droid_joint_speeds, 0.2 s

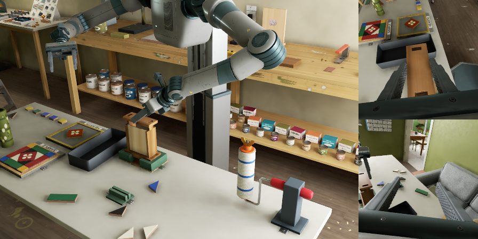R joints 51 53 -63 116 -81 25 -34, 592 -64 377, 32 90 -28, 94 -33 0, 83. L joints 51 78 -91 128 93 -20 136, 410 228 205, 24 -73 -64, -95 -31 0, 53. Torso joints 888. Base. Camera 1081 1498 880, -51 -74 -44, -82 57 -3

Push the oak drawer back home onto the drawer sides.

[0.00, 0.00, 0.00, 0.00, 0.00, 0.00, 0.00, 0.36, -0.02, -0.04, -0.02, -0.02, -0.18, 0.04, 0.15, 0.67, 0.000, 0.000, 0.000, 0.00]
